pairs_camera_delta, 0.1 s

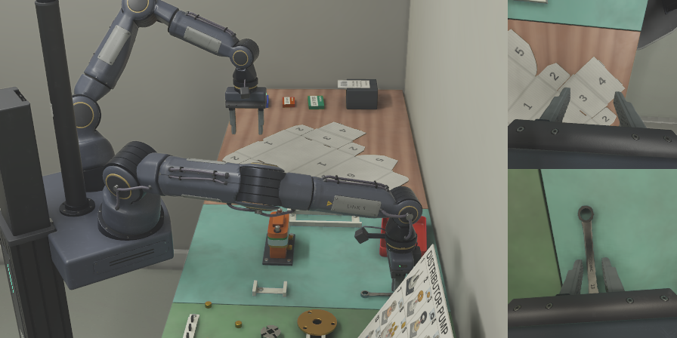R 326 278 1740, 3 89 45, 6 -45 89, 28. L -19 -112 2161, 3 89 45, -99 -2 10, 65. Base. Camera 1911, -3 -89 -45

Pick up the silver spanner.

R: position x=+0 y=+0 z=+0 rotation rx=-0.4 ry=+0.1 rz=-0.2 grip=-28 | base forward=+0 left=+0 turn_left=+0.0
